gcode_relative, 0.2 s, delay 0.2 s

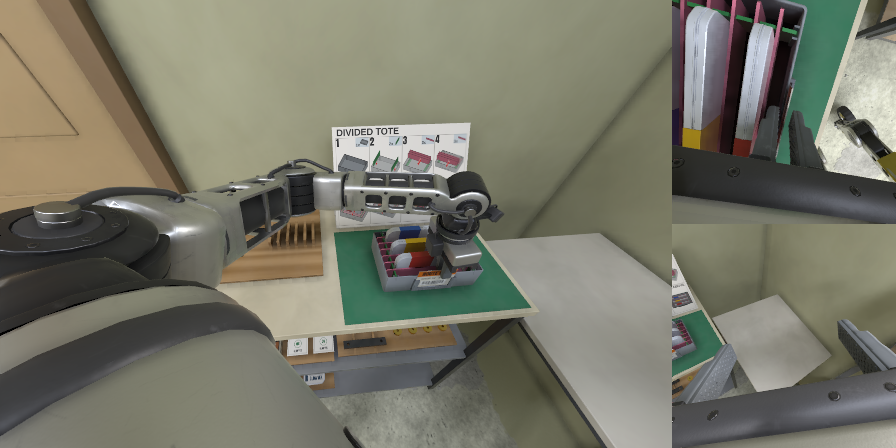R 376 -330 559, 87 4 -50, 27 -88 39, 110. L 487 74 81, 12 -11 -99, -68 -73 0, 13. Base. Head 42 43. Camera 102 55 500, 55 49 -68, 67 -75 0

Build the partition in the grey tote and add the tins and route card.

T2 G91 G1 X-0.7 Y0.0 Z26.1 A-0.2 B0.1 C0.0 S13.0
